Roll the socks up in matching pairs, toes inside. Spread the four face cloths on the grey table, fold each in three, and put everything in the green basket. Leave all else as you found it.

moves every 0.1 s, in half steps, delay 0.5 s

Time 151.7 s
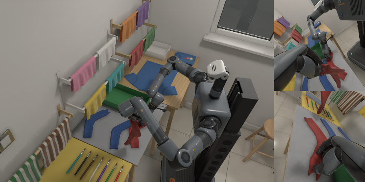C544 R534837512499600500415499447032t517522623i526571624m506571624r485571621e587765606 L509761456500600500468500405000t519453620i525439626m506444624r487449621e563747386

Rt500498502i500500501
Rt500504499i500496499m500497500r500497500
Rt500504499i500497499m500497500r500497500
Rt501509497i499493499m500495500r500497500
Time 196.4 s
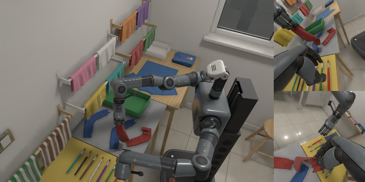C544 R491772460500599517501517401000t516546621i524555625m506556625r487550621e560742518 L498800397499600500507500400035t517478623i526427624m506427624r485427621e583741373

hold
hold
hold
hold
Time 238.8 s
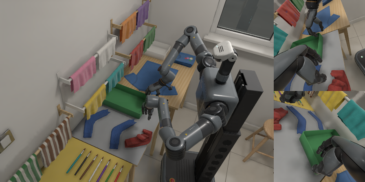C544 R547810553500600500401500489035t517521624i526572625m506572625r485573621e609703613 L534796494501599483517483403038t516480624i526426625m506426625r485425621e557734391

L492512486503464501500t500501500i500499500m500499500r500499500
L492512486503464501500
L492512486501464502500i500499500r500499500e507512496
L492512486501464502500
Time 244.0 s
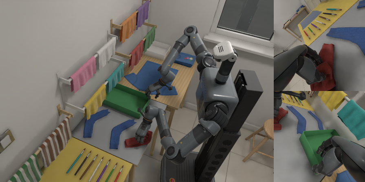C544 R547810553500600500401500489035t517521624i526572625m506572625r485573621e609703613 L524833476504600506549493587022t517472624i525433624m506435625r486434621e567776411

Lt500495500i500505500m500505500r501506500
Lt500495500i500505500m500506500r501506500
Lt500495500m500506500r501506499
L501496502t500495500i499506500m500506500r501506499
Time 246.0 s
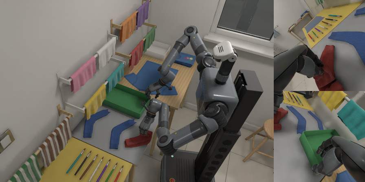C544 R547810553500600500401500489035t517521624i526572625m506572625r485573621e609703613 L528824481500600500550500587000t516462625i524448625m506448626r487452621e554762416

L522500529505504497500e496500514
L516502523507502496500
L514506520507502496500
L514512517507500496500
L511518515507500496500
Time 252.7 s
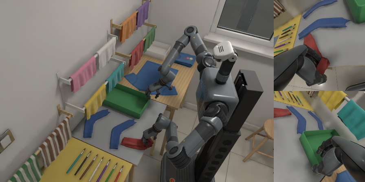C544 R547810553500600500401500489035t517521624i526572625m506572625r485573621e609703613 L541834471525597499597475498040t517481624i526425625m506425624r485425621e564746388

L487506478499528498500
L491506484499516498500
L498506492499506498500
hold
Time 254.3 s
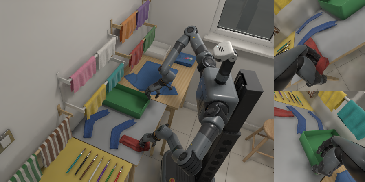C544 R548809553500600500401500489035t517521624i526572625m506572625r485573621e609703613 L539835463507600497595492469046t517483624i526421625m506421625r485422621e573743378

L503512498508496526500i500501500m500500501
L503512498508496526500m500501501
L504512500508498526500i500501501
L503512498508498526500i500502500m500501500e509528508
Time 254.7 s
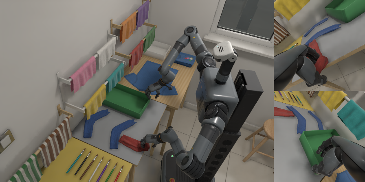C544 R547809553500600500401500489035t517521624i526572625m506572625r485573621e609703613 L539837463489599502595511472048t517484624i527420625m506419625r485422621e578749377

L503514498507496524500m500501500e506528510
L503514498507496524500i500502500m500502500
L503512498508496526500t500496500i500502500m500502500r500505500
L502512499507496528500t500499500m500503500r500501500
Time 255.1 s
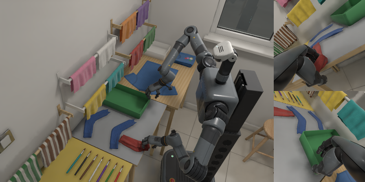C544 R547809553500600500401500489035t517521624i526572625m506572625r485573621e609703613 L540838463470595508592531475048t517485624i527420625m506420625r485422621e583756377

L500514500506496531500t500496500i500502500r500505500
L500514500506498531500t500501500i500502500r500499500
L497512499507498528500i500502500m500502499
L497510499508496526500t500498500i500503500m500504499r500502500
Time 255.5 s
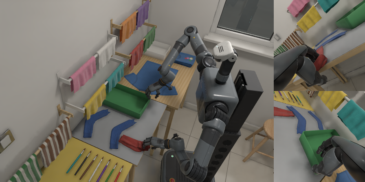C544 R547810553500600500401500489035t517521624i526572625m506572625r485573621e609703613 L540840463452587512584550479047t517485624i526421625m506420625r485422621e585762379

L497504499505498516500t500496500i500505500m500506500
L496500500t500495500m500505500r500505500
L496496500t500496500i500505500m500505500r500505500e492498502
L496492500500498500500t500496500i499507500m500506500r500505500e493494500
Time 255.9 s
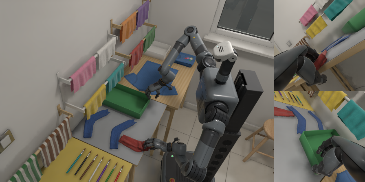C544 R547809553500600500401500489035t517521624i526572625m506572625r485573621e609703613 L539842464431570515569571484044t517483624i526422625m506422625r485424621e587770384

L496486500t500496500i499505500r500505500
L496484500t500496500i499506500m500506500r500505500
L496490500t500496500i499506500m500506500r500504500
Lt500495500
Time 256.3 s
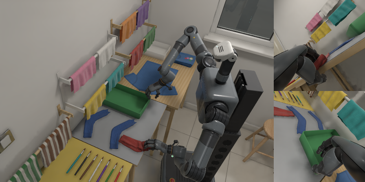C544 R547810553500600500401500489035t517521624i526572625m506572625r485573621e609703613 L538842464426565516563576486036t517479624i526426625m506426625r485429621e587772386

L500500500t500493498i500504499m500503499r500505500
Lt501484495i499509497m500505498r501506500
Lt502483495i499510497m500506498
Lt501490497i499507498m500504499
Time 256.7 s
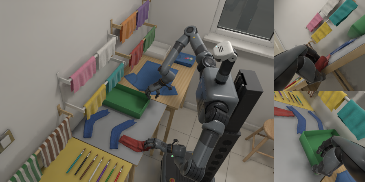C544 R547810553500600500401500489035t517521624i526572625m506572625r485573621e609703613 L537839464425565516563576487026t517475624i525432625m506432625r486434621e586771385

Lt499510503i500495501m500498501r500495500
Lt499513504i500494502m500497501
Lt499513504m500496501
Lt500505501m500498500
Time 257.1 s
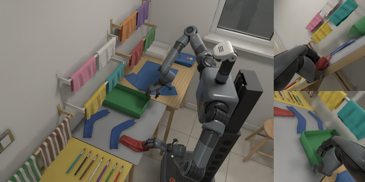C544 R547810553500600500401500489035t517521624i526572625m506572625r485573621e609703613 L537839464425565516563576487006t517462621i525440623m506438624r486440621e586771385

Lt500499500i500501500m500499500
Lm500501500
Lt500494499i500505499m500502500r500503500
L500494500t501494499m500501500r501506500
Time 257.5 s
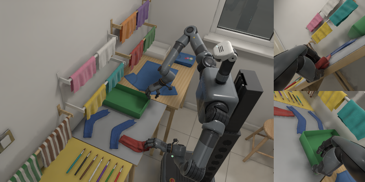C544 R547810553500600500401500489035t517521624i526572625m506572625r485573621e609703613 L537839464425565516563576487020t516472624i525435625m506436625r486436621e586771385

L500486500501500502500t501486496i499509498m500503499r501507500
L500484500t503477492i499513496m500506498
L500486500499500503500t504470486i499517493m500509496
L498490501i499516493m500508497r500502500
L497492499500500500500t503477489i499515493
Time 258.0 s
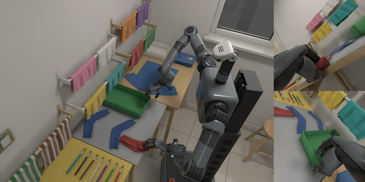C544 R547810553500600500401500489035t517521624i526572625m506572625r485573621e609703613 L537838464425565516563576487015t517469624i525438625m506436625r486438621e586771385

L497494499t500501500i500502499m500500501
L500496500t502489496i499510497m500504499r500501500
L500498500499500498500t501498500i500503499m500501500
Lt502485495i499510497m500505498
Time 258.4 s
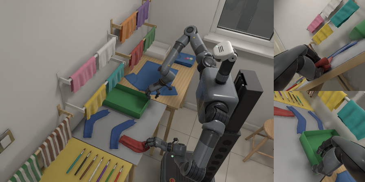C544 R547810553500600500401500489035t517521624i526572625m506572625r485573621e609703613 L537835464424563516562577487003t517459621i525441624m506439623r487443621e586770384

Lt504474488i499516494m500508497
Lt504472487i499517493m500508496
L500498500498500489500t500503501i500501500m500500501r500501500
L498496501495500475500t501491497i499508497m500504499
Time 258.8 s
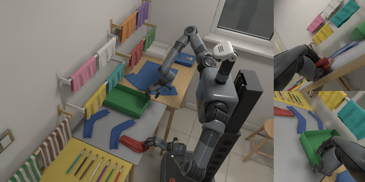C544 R547810553500600500401500489035t517521624i526572625m506572625r485573621e609703613 L537835464425564515563577487004t517461622i525441624m506439624r487444621e586769383

L497494502494500469500t500502501i500501500m500501500
L497492502494500469500t501488496i499508497m500504498e490466483
L497492499495502471500t503477490i499514495m500507497e487464485
L497492499494502469500t504470485i498518492m500509496
L497490499494500469500
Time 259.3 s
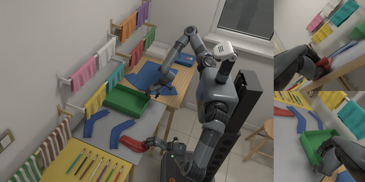C544 R547810553500600500401500489035t517521624i526572625m506572625r485573621e609703613 L537834464429569515568572486004t517460622i525440625m506439625r487445621e586766381

L498490501494500469500
L497490502494500469500
L496490500492500470500i499518493
L496488500493500472500r500501500
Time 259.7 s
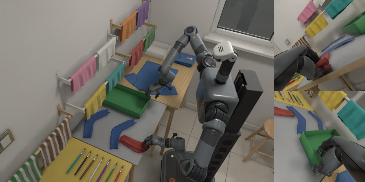C544 R547810553500600500401500489035t517521624i526572625m506572625r485573621e609703613 L537834464447584511582554483003t517460622i525441624m506440624r487445621e584759378

L497488499495500471500m500509496
L497488499494500469500e474464503
L497486499492500470500t505471485i498518492e472464504
L498486501494500469500
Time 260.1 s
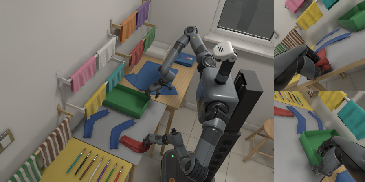C544 R547810553500600500401500489035t517521624i526572625m506572625r485573621e609703613 L537832464472596506594529480002t517459622i525441624m506440624r487445621e582753376

L498488501494500469500
L498490501495502480500
hold
hold
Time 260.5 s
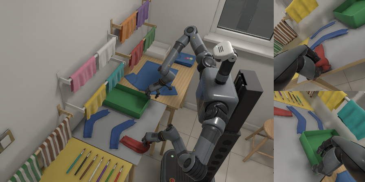C544 R547809553500600500401500489035t517521624i526572625m506572625r485573621e609703613 L537830464491600502598509480002t517459622i525441624m506440624r487446621e577746376

hold
hold
hold
L496502498497500488500
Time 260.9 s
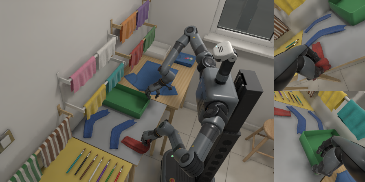C544 R547810553500600500401500489035t517521624i526572625m506572625r485573621e609703613 L537827464509600498597491479002t517459622i525442624m506440624r487446621e574742377

L494504497492502474500
L493502500492502470500
L493502500492502470500
L492504498492502470500
L495506499495502471500
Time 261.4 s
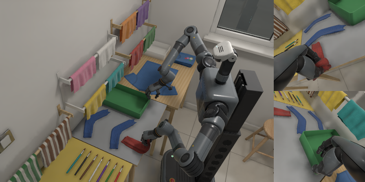C544 R547810553500600500401500489035t517521624i526572625m506572625r485573621e609703613 L537828464511599498597489479002t517459622i525442624m506440624r487446621e573741378

L495506499495502471500
L493506500492504470500e468488528
L490508499493504472500
L491512501492502474500
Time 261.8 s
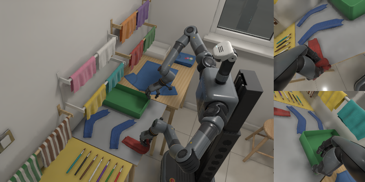C544 R547810553500600500401500489035t517521624i526572625m506572625r485573621e609703613 L536828463532594492592467479002t517460622i525442624m506440624r487446621e567738382

L491514501491502473500
L491516501491504473500
L489516502494504473500
L489516502493504476500
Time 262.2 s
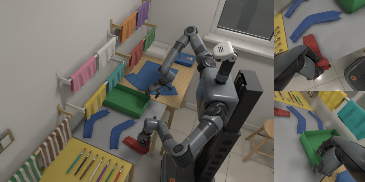C544 R547810553500600500401500489035t517521624i526572625m506572625r485573621e609703613 L535830462554583486580444480002t517460622i524442624m506441624r487446621e561736388

L494510501496502486500
hold
L502502499
hold
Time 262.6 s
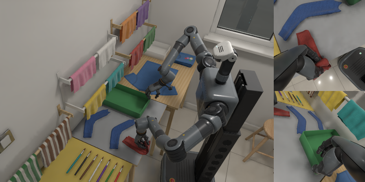C544 R547810553500600500401500489035t517521624i526572625m506572625r485573621e609703613 L534833462570569481566427482002t517460622i524442624m506441624r487446621e555739396

hold
hold
hold
hold
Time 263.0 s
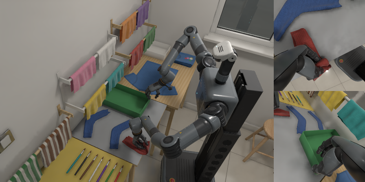C544 R547809553500600500401500489035t517521624i526572625m506572625r485573621e609703613 L533834463574564479561423482002t517460623i524442624m506441624r487446621e553741399

hold
Lm500508497
hold
hold
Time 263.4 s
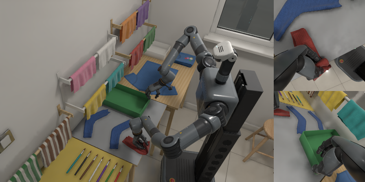C544 R547810553500600500401500489035t517521624i526572625m506572625r485573621e609703613 L533834463574564479562423482002t517460623i524442624m506441624r487446621e553741399

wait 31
L491502496500504500500
L480504493500508500500
L478504494500508500500
L482502497501508502500
L487500498504506511500
L494500501508502521500
L500498500511500526500t503477490i499514495m500506498
L500496500512500528500t501492498i500506499m500503500r500497500
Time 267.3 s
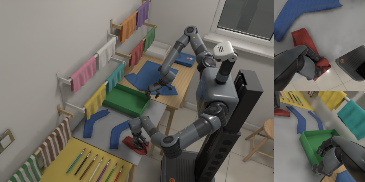C544 R547809553500600500401500489035t517521624i526572625m506572625r485573621e609703613 L530834462573564476561423480001t517460623i524442624m506442623r487446621e553741400

L500496500511500526500t500503501i500500501m500501501r500496500e520486470
L501496502511500526500t500506501i500499500m500499500r500495500
L501496502511500526500i500499500
L500496500511500526500t500504500
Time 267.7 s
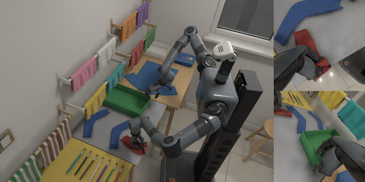C544 R547810553500600500401500489035t517521624i526572625m506572625r485573621e609703613 L528834462564573477568431475002t517460623i524442624m506442624r487446621e555740395

L498496501511500526500t501505500i500496500m500497500r500496500
L498500501509498523500t501504499i500498500m500498500r500497500
L498500501508498521500t500505500i501495500m500495500r499494500
L497500502509500523500t500501500i500498500m500498500r500498500
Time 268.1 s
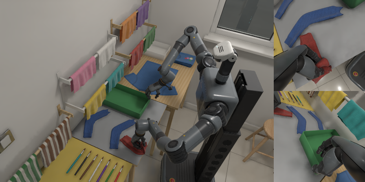C544 R547810553500600500401500489035t517521624i526572625m506572625r485573621e609703613 L528834462548586483581449470007t517465624i525441625m506441625r486442621e560738389

L497500502509500523500t500504500i501494500m500494500r499494500
L496500500509500523500t500501500i500497500m500498500r500498500
L496500500509500523500t500506500i501493500m500493500r499493500
L497500502509500520500
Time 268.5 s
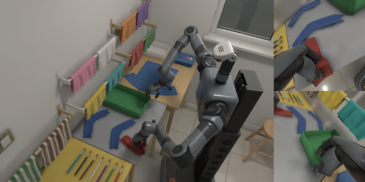C544 R547810553500600500401500489035t517521624i526572625m506572625r485573621e609703613 L526834462529595490590469468016t517470623i525438625m506438624r486438621e566740384

L497500502505500513500
hold
Lt500501500
hold
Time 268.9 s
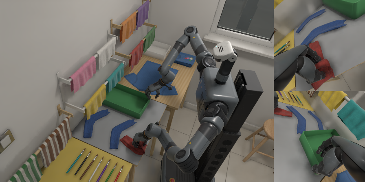C544 R547810553500600500401500489035t517521624i526572625m506572625r485573621e609703613 L525834463512599496593488466024t517473624i525433625m506433624r486433621e571743380

hold
L501486495503502505500t500502500i500499500m500499500r500499500
L501474490504504511500t500503500i500498500m500498500r500498500
L503476489506504515500t500502500
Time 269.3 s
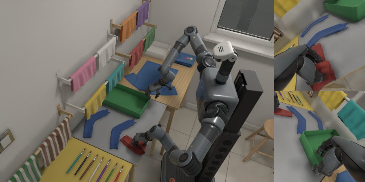C544 R547810553500600500401500489035t517521624i526572625m506572625r485573621e609703613 L524834463506600498594494466032t517478624i526429625m506429625r485429621e573745379

L508484491505504513500t500502500i500498500m500498500r500498500
L518494492503504505500t500501500e514486488
L526500489498504497500t500502500i500498500m500498500r500498500e508482491
L528500488496506493500t500501500
L528502488498504492500t500502500i500498500m500498500r500498500
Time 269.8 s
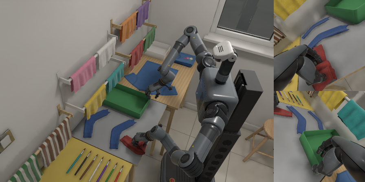C544 R547810553500600500401500489035t517521624i526572625m506572625r485573621e609703613 L524830462498600501593502464036t517480624i526427625m506427625r485427621e577743376

L518506492497502490500
L510510497496502489500t500502500i500498500m500498500r500498500
L503516501496502489500
L500522500494500490500t500502500i500498500m500498500r500498500
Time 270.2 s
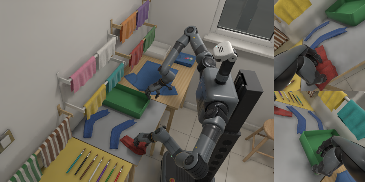C544 R547809553500600500401500489035t517521624i526572625m506572625r485573621e609703613 L528829460498600501592502461039t517481624i526426625m506426625r485425621e580740374

L500520500494500490500
L503518498496500493500
L506516494503498505500
L510512494509498520500t500501500i500499500
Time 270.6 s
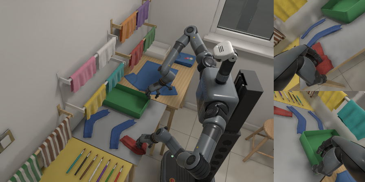C544 R547809553500600500401500489035t517521624i526572625m506572625r485573621e609703613 L532831458505600498591495459042t516483624i526424625m506424625r485423621e579739374

L517510493512500528500m500499500
L519512489513500530500r500499500
L516512491514500529500m500499500e543524487
L513512495514500529500e536524491
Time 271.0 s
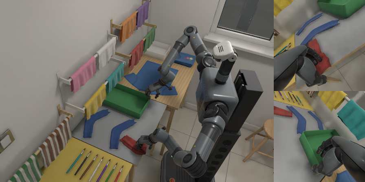C544 R547810553500600500401500489035t517521624i526572625m506572625r485573621e609703613 L533835458510599496591489460045t516484624i526422625m506422625r485422621e578741375

L510512497513500527500
L508512498512500525500
L505512497511500524500m500501500
L503514498511500524500t500499500m500500501r500501500
